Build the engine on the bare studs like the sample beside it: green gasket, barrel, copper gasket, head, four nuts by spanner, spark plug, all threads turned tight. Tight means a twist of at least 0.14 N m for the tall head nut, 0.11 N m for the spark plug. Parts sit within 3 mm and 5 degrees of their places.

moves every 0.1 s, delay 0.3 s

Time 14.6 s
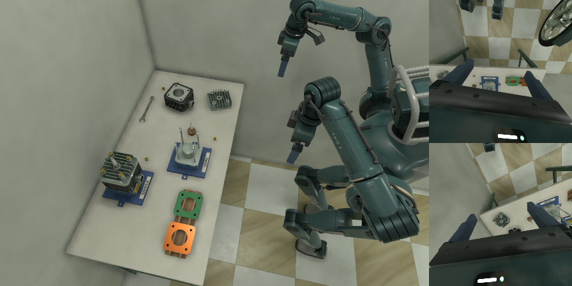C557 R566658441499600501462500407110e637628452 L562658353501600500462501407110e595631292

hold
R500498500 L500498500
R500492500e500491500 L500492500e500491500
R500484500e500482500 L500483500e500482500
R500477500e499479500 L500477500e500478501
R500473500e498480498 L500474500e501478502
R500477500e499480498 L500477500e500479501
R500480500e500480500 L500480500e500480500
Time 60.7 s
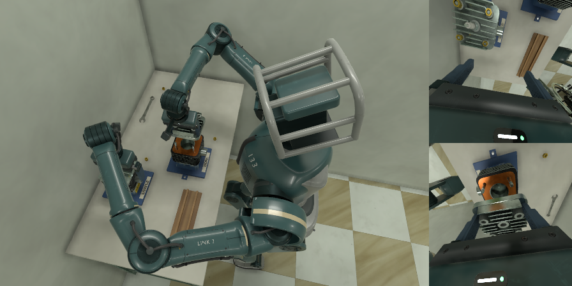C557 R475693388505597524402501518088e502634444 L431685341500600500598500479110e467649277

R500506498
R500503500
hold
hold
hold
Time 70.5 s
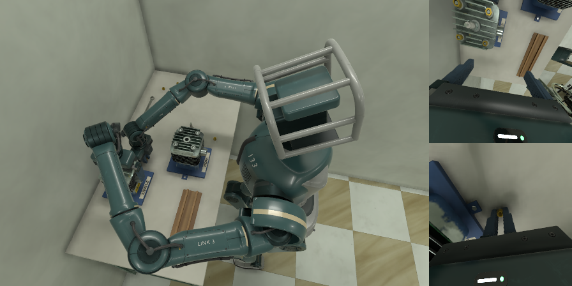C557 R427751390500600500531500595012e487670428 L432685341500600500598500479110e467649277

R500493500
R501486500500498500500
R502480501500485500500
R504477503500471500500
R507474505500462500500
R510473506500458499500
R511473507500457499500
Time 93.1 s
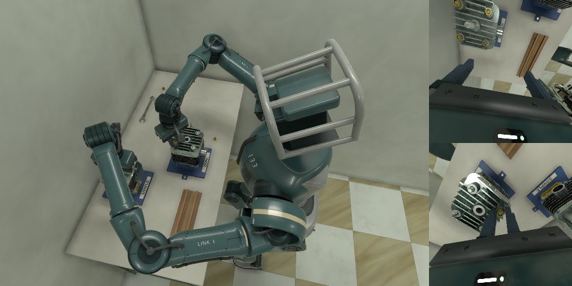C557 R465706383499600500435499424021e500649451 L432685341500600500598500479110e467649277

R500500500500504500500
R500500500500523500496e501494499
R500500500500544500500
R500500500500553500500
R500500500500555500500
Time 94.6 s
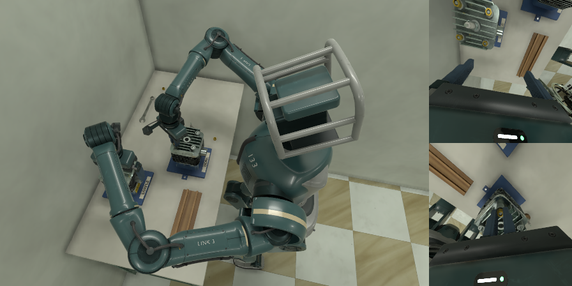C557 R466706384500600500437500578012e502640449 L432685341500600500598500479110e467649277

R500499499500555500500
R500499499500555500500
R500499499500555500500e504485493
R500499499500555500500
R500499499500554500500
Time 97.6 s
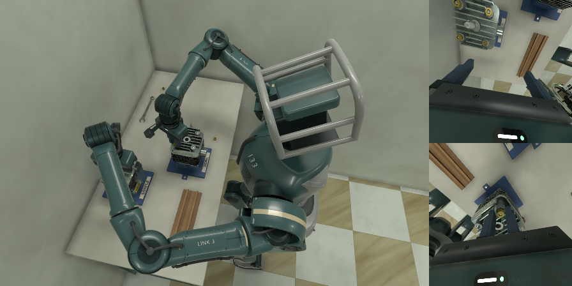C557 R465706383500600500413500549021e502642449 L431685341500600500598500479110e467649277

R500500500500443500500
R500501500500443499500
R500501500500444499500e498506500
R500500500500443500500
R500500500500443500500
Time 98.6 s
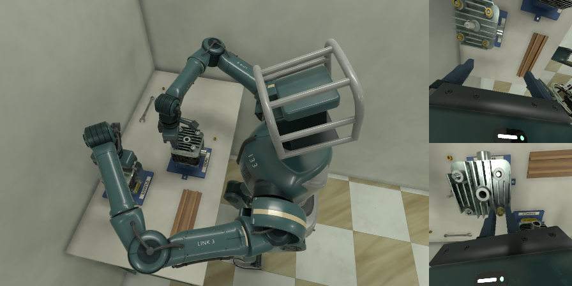C557 R465706383499600499510499400021e500652451 L431685341500600500598500479110e467649277

hold
hold
hold
R500500500500501500496
R500500500500513500500
R500500500500535500500
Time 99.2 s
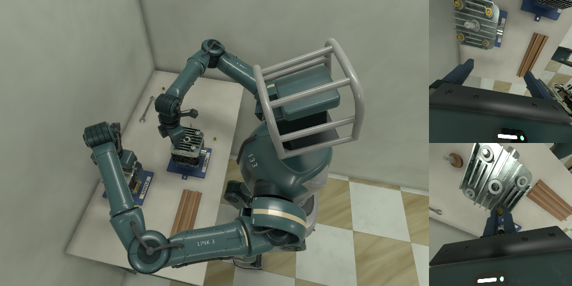C557 R465706383499600499557500418012e499654451 L431685341500600500598500479110e467649277

R500500500500550500500e501492498
R500500500500554500500
R500500500500555500500
R500500500500555500500
R500500500500556500500e502490498
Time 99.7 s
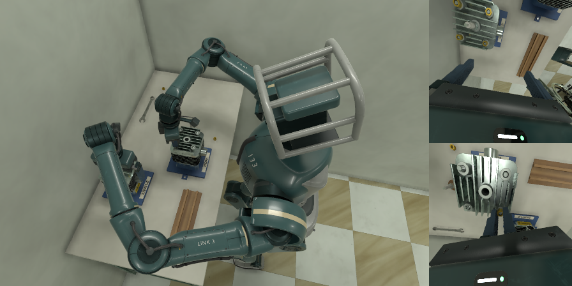C557 R465706383499600499505499400012e500652451 L432685341500600500598500479110e467649277

R500500499500555500500
R500500499500555500500
R500500499500555500500
R500500499500555500500e502490498
R500500499500555500500
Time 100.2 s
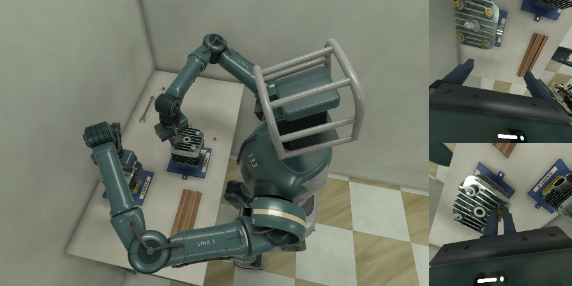C557 R465706384500600500415499447012e501648451 L432685341500600500598500479110e467649277

R500500499500555500500
R500500499500555500500
R499500499500555500500e503489497
R499500499500554500500
R499500499500555500500
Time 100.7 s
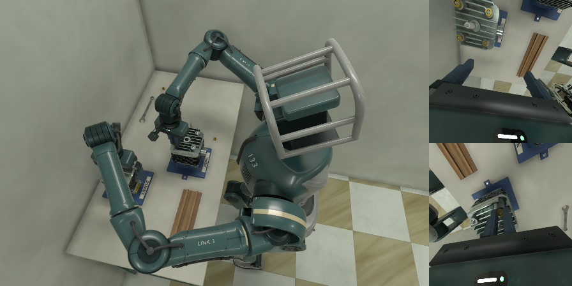C557 R466706384500600500412500548012e502644450 L432685341500600500598500479110e467649277

R499500499500555501500
R499500499500556501500e503487495
R499500499500556500500
R499500499500555500500
R499500499500555500500
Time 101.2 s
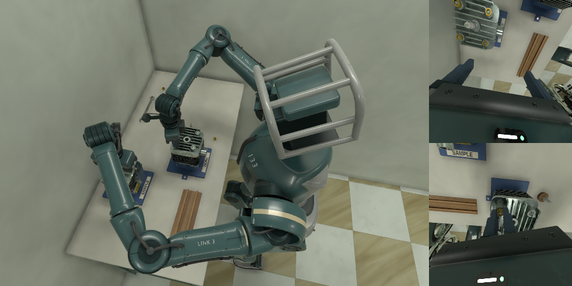C557 R466706384500600499498501600012e503638448 L432685341500600500598500479110e467649277

R499500499500543500500e504488494
R499499499500520500500
R499499500500505500500
hold
hold
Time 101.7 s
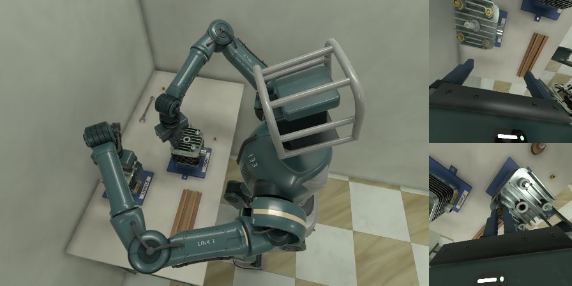C557 R466706384500600499578500563012e505632445 L432685341500600500598500479110e467649277

R499499499500499500513
hold
hold
R501500500500500500500
R501501501
hold
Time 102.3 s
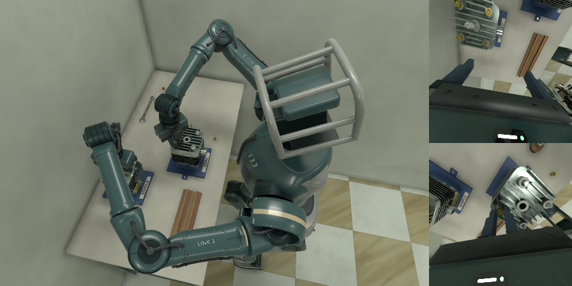C557 R465706383500600499578500562022e505631445 L431685341500600500598500479110e467649277

hold
hold
R500493500
R500486500500497500500
R503480504500485500500
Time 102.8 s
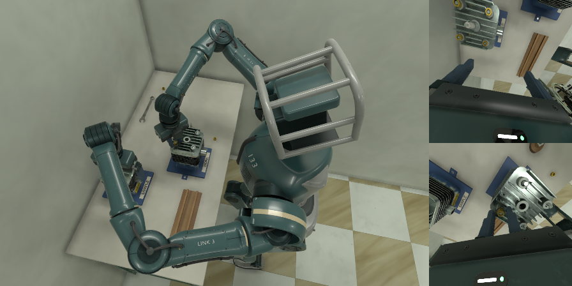C557 R465706383500600499578500562025e505631445 L431685341500600500598500479110e467649277

R507477510500471500500
R514482519500461500500
R519491528500456500500
R522497532500455499500
R522499533500455499500e525513531
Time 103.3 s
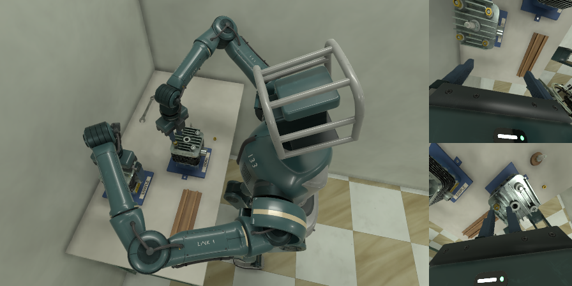C557 R468697387500600500555501583025e508630448 L431685341500600500598500479110e467649277

R522501532500455500500e527513529
R522504531500454500500
R520512529500454499500
R518521526500455499500
R515528522500455500500e519522517
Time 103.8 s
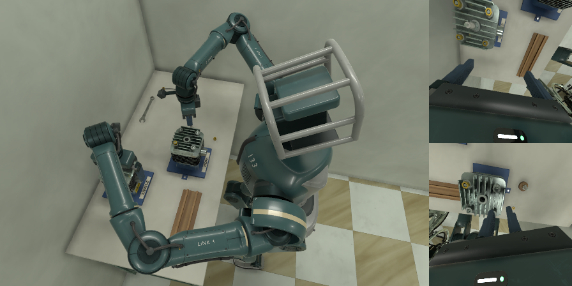C557 R480695404500600500473500596025e521637465 L432685341500600500598500479110e467649277

R512532518500455500500e517520514
R510534515500455500500e513520510
R509536514500454500500e512521509
R508536512500455500500e510518507
R508537511500455500500
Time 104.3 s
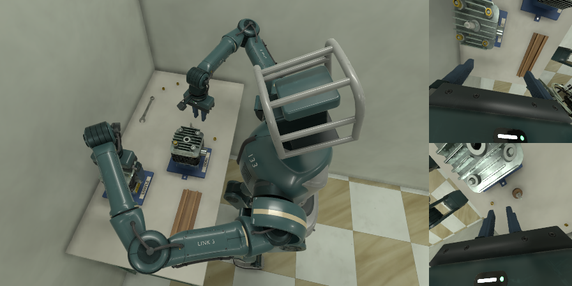C557 R488709417500600500409500541025e533649477 L432685341500600500598500479110e467649277

R507537510500455500500
R506537509500455500500
R505533507500459500500
R504528506500466500500
R502516504500481500500e499502499
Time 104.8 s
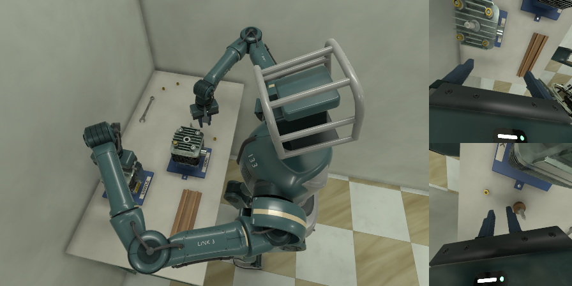C557 R492730423500600500410500457025e539660481 L432685341500600500598500479110e467649277

R501505501500494500500e500498500
hold
R500499500
R501499499500499500500
R506501495500490500500
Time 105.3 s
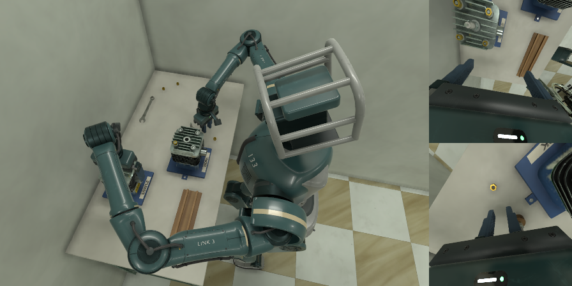C557 R494740425500600500434500424025e540664482 L432686341500600500598500479110e467649277

R513503491500480499500
R517507489500474499500
R518510488500471500500
R514513490500472500500
R509515494500477500500
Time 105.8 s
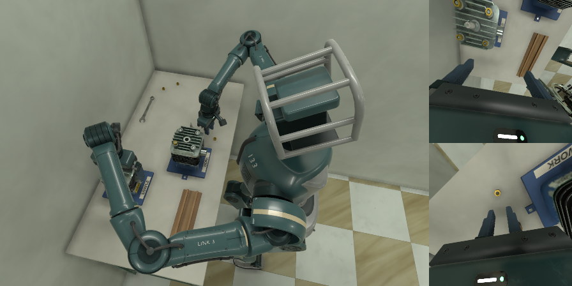C557 R498741423500600500451500413025e540664482 L431685341500600500598500479110e467649277

R504514497500487500500e494503498
R501511499e494499498
R500507500e496500498
R500502500500500500500e499502499
R500500500
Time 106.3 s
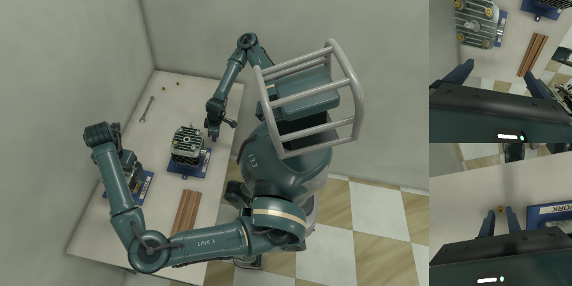C557 R503748419500600500489500401025e537667481 L432685341500600500598500479110e467649277

hold
hold
R500501500
R500502500
R500503500
R500505500
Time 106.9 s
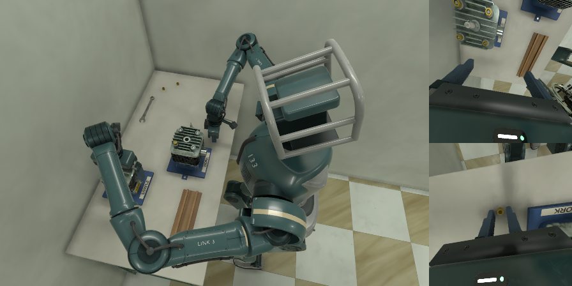C557 R503749419500600500489500401025e537667481 L431685341500600500598500479110e467649277

R500506500
R500506500
R500505500
R500500500500500500503
R500500500500500500503
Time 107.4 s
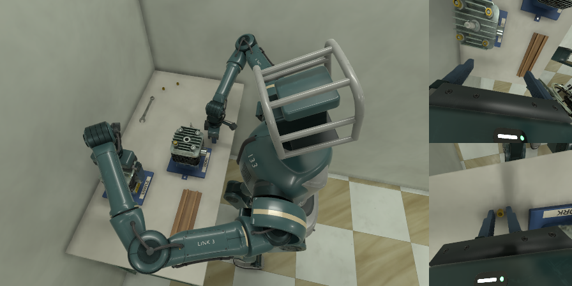C557 R503751419500600500489500401025e536668481 L432685341500600500598500479110e467649277

hold
hold
hold
hold
R501500500501500499480
hold
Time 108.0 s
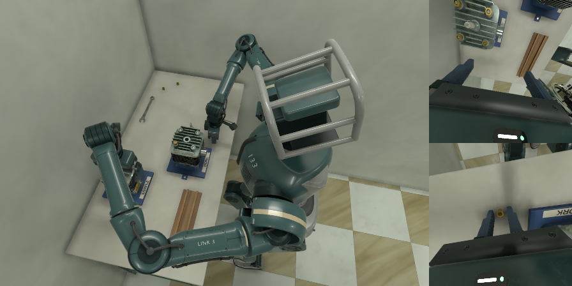C557 R503751419500600500489500401028e536668481 L432685341500600500598500479110e467649277

hold
hold
hold
hold
R500493500
R499484500500499500500
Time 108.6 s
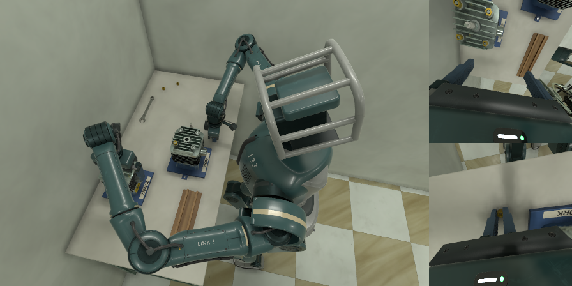C557 R503751419501600501489501401012e536668481 L432685341500600500598500479110e467649277

R497471497500492500500
R495459494500485500500
R493450491500481500500
R491445489500479500500e495474496
R489444486499478500500e491471492
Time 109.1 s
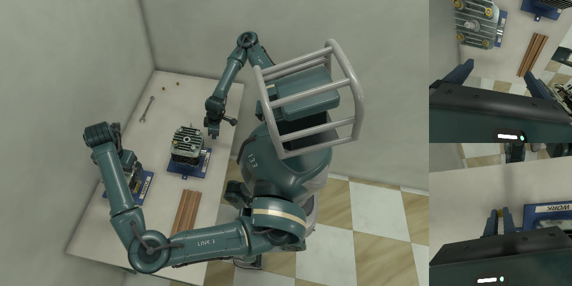C557 R503741418500600501497501400012e537665481 L432685341500600500598500479110e467649277

R487445484499478499500
R485450482500479499500
R483457479500481500500
R482468477500483500500
R481477477500485500500e476482480
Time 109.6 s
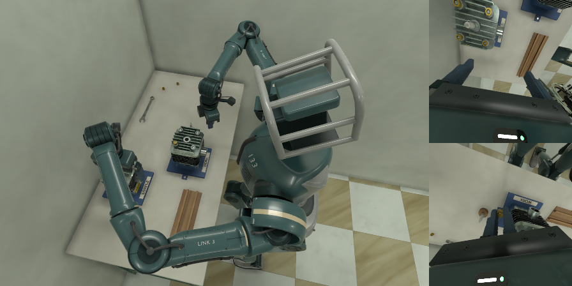C557 R497711411500600500537500407012e534652478 L432685341500600500598500479110e467649277

R482486479500488500500
R485494482499491500500
R492499490
R497500497500499501500
hold
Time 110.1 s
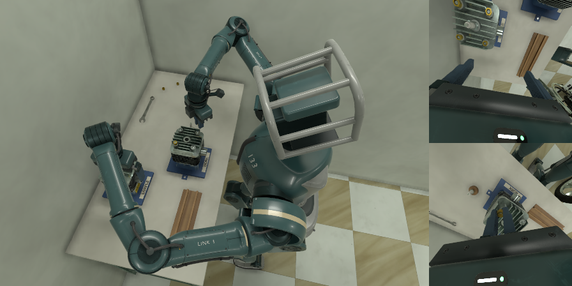C557 R487698399500600501561501421012e521642468 L431685341500600500598500479110e467649277

hold
R500508501
R500516501
R501514500
R500508500
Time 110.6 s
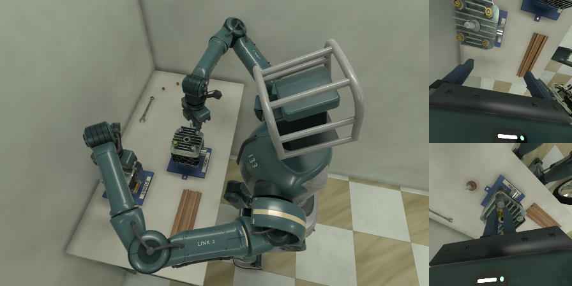C557 R486698397499600500563501423012e518641466 L432685341500600500598500479110e467649277

R500504500
hold
hold
hold
hold
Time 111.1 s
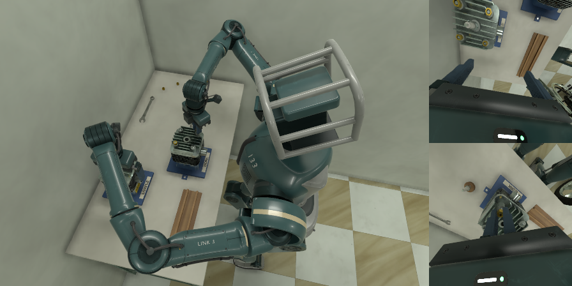C557 R486703397499600500563501423012e517644466 L431685341500600500598500479110e467649277

R500501500
R500502500
R500504500
R500506500
R500506500
R500505500
R500500500500500500500
hold
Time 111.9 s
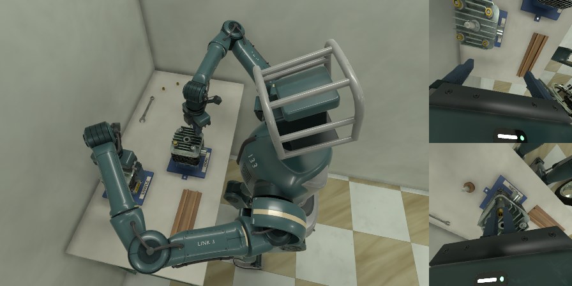C557 R486705397499600500563500423012e517645466 L431685341500600500598500479110e467649277

hold
hold
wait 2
R500500500500504500505
R500500500500524500500
R500500500500546500500
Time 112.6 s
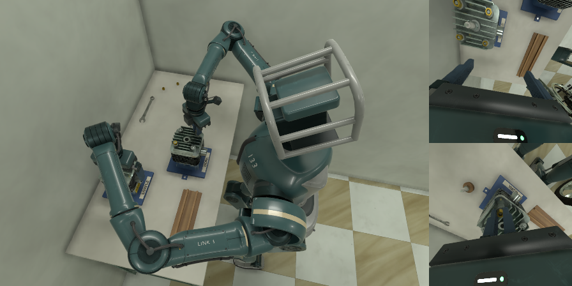C557 R486705397499600500563500423012e517645466 L431685341500600500598500479110e467649277

R500500500501555500500e501490497
R500500500501557500500
R500500500501557500500e503489498
R500500500501557500500
R500500500501557500500e502489496
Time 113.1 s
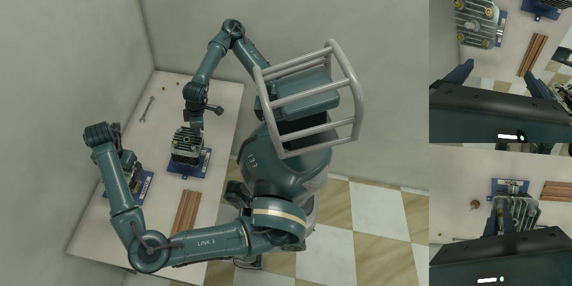C557 R486705397500600500500500400012e517643466 L431685341500600500598500479110e467649277

R500500500501557500500
R500500500501557500500e503489496
R500500500501557500500
R500500499501557500500e503488495
R500500499501557500500
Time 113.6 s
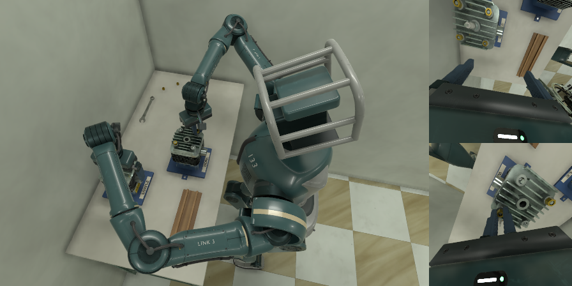C557 R486705397501600500411501455012e518638464 L432685341500600500598500479110e467649277

R500500499501557500500e504487495
R500500499501557500500
R500500499501557500500e505486494
R500500499500557501500
R500500499500557501500e506485493
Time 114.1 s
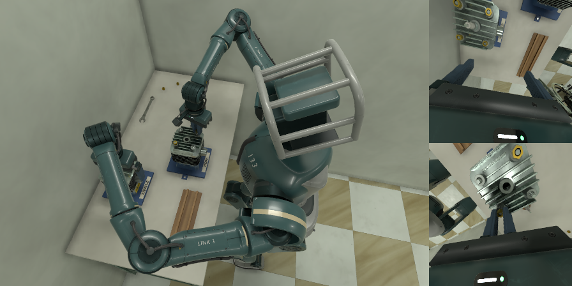C557 R486706398502600500419501558012e521631461 L432685341500600500598500479110e467649277

R500500499500557500500
R500500499501557500500
R500500499501557500500e504491494
R500500499500557500500e502498499
R500500499500557500500e501499500
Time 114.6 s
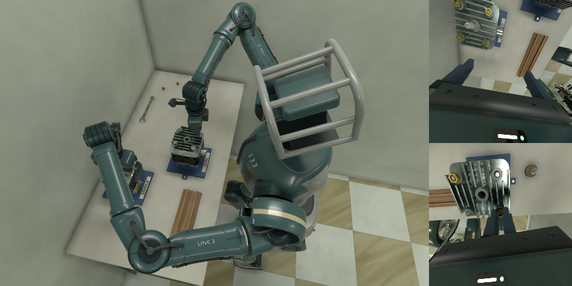C557 R486706398501600499515501599012e523624458 L432685341500600500598500479110e467649277

R500500499501557500500e499500501
R500500499501554500500
R500500499500533500500
hold
hold
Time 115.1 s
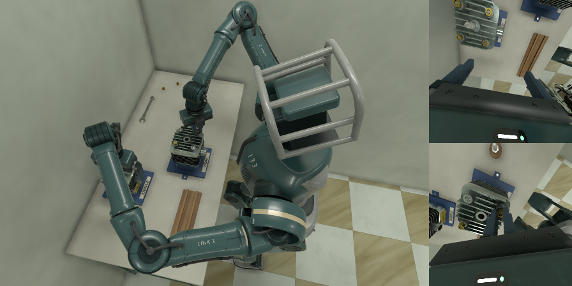C557 R486706398500600499594500533012e524621456 L431685341500600500598500479110e467649277

hold
R500500499500500500510
R500500499500500500509
hold
hold
R500500501500487500500
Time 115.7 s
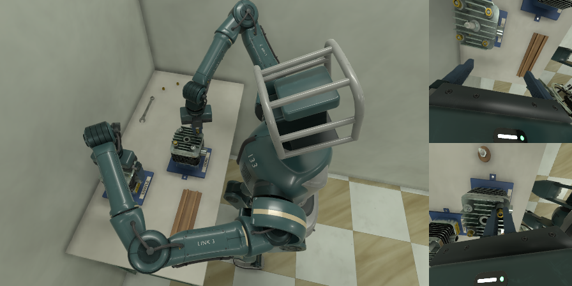C557 R486706397500600499599500514016e525620455 L432685341500600500598500479110e467649277

R500499500499464500500
R500499500499448500500
R500500501500444500500
R500500501500443500500
R500499500499443500500e496513507
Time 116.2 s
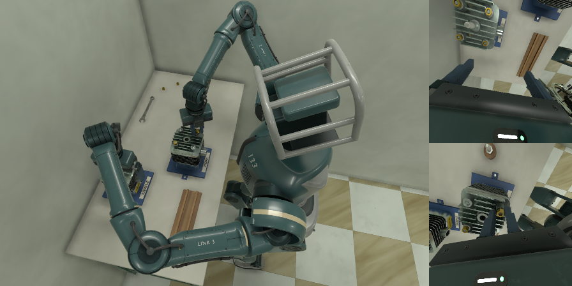C557 R486705397500600499592500539021e524622457 L432685341500600500598500479110e467649277

R500499500499444500500
R500499500500443500500
R500500500500443500500e496511504
R500500500499444500500
R500500500499443500500
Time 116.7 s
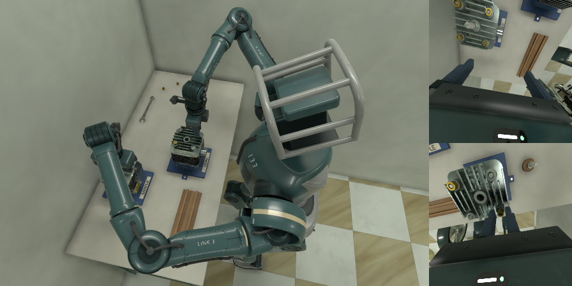C557 R486705397501600499508501600021e521631462 L432685341500600500598500479110e467649277

R500500501500443500500e496510503
R500500501500443500500
R500500500499443500500e497509503
R500501500500443500500
R500500500500443500500
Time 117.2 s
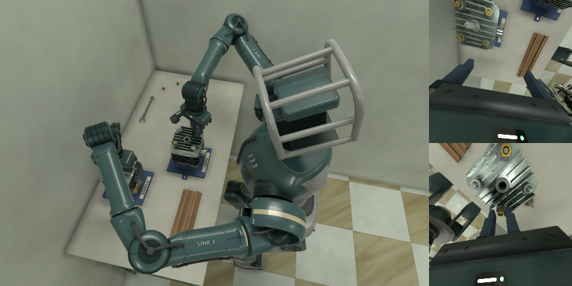C557 R486705397501600500416501554021e519637464 L431685341500600500598500479110e467649277

R500500500500443499500e498508503
R500500500499443499500
R500500500499444500500
R500500500500443500500e498507502
R500500500500443500500
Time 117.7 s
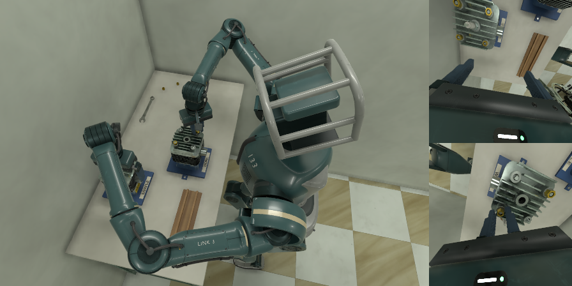C557 R486705397501600501414501450021e517643465 L431685341500600500598500479110e467649277

R500500500500443500500e498507501
R500500500499444500500
R500500500499443499500e499508502
R500501500499456499488
R500500500500479499500
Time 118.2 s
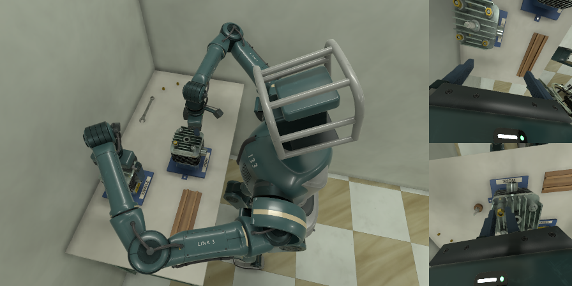C557 R486705397500600500504500400021e516647467 L431685341500600500598500479110e467649277

hold
hold
R499500500500513501500
R499500500500536501496
R499500500500552500500e502491498
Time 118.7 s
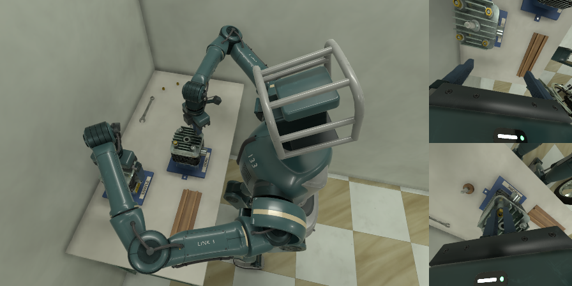C557 R486705397501600500562499421012e515650467 L431685341500600500598500479110e467649277

R499500500501556500500
R499500500501557500500
R499500500500557500500e503490498
R499500500500557501500
R499500500501557501500
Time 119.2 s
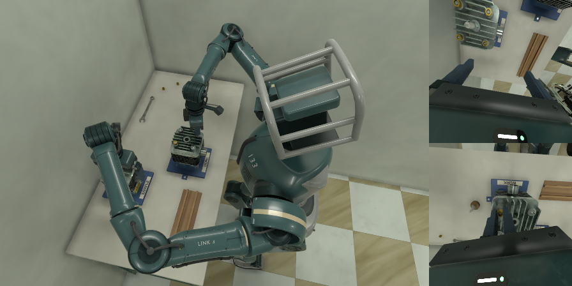C557 R486705397500600500498500400012e516647467 L432685341500600500598500479110e467649277

R499500500501557500500e502490497
R500500500501557500500
R500499500501557500500
R500499500501557500500e503488497
R500499500501557501500
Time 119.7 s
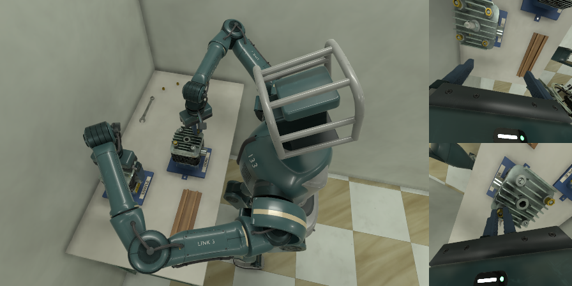C557 R486705397500600499411500455012e518643466 L432685341500600500598500479110e467649277

R500499500501557501500
R500499500500557500500e504488496
R500499500500556500500
R500499500501557500500
R500499500500556500500e504487494
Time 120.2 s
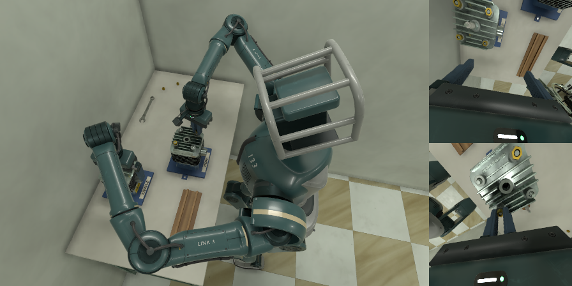C557 R486705397500600500419500559012e519637464 L431685341500600500598500479110e467649277

R500499500500557500500
R500499500501557500500
R500499499501557500500e504486492
R500499499501556500500
R500499499500557500500
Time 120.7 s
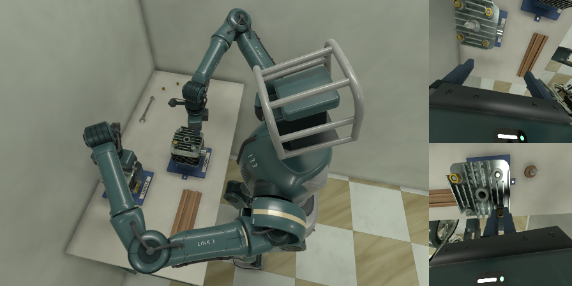C557 R486705397500600499514500599012e521631462 L432685341500600500598500479110e467649277

R500499499500557500500e505483490
R500499499500544500500
R500499499500520500500
R500499499500505500500
hold
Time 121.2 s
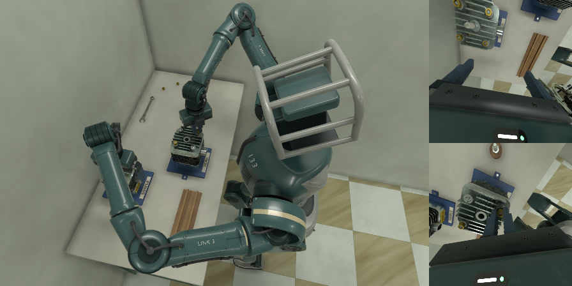C557 R486705398501600500594500533012e524623457 L432685341500600500598500479110e467649277

hold
R500499499500499500510
R500499499500499500509
hold
hold
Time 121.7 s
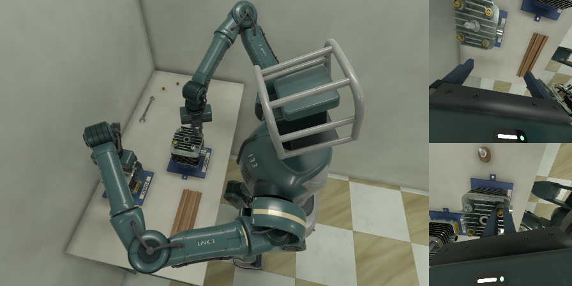C557 R486705398500600500599500515012e524621456 L431685341500600500598500479110e467649277

R500501500500487500500
R500500500500464500500
R500500500500448500500
R500500500500443500500
R500500500500443500500e496513507
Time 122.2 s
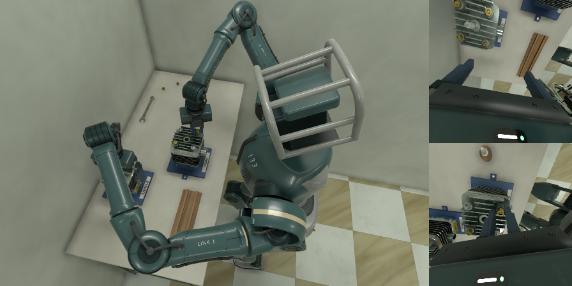C557 R486705397500600500597500523021e524622456 L432685341500600500598500479110e467649277

R500500501499444500500
R500500500499443499500
R500501500500443500500e496511505
R500500500500444500500
R500500500500443500500
